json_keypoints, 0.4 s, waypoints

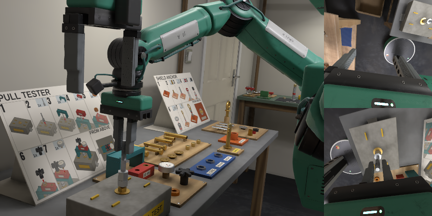R 500 227 169, 0 1 -100, 100 -5 0, 21. L 377 475 349, 0 0 -100, 0 -100 0, 110. Camera 83 871 403, 45 -88 -18, -88 -46 6
{"right": {"points": [499.9, 226.0, 289.5, 479.2, 227.7, 169.5, 520.0, 225.7, 169.4]}, "left": {"points": [376.9, 474.7, 468.5, 376.7, 409.5, 348.6, 376.8, 539.5, 348.4]}}

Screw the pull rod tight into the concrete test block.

{"right": {"points": [499.0, 226.7, 290.0, 481.1, 215.9, 170.1, 515.5, 237.8, 169.9]}, "left": {"points": [376.6, 474.8, 468.5, 376.5, 409.6, 348.6, 376.3, 539.6, 348.4]}}
